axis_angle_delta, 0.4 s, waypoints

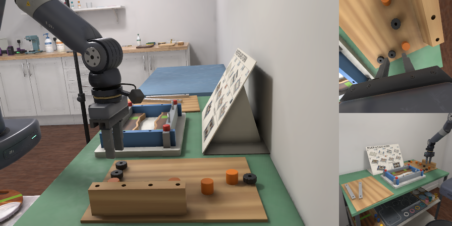R 514 -130 97, 0 1 -100, -16 -99 -1, 37. Base. Camera 736 -790 379, -12 95 -28, 99 11 -7

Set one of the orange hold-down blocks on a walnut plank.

position: 0.1 -4.0 -1.9; rotation: -0.04 0.02 1.00 9.5
base: 0.0 0.0 0.0
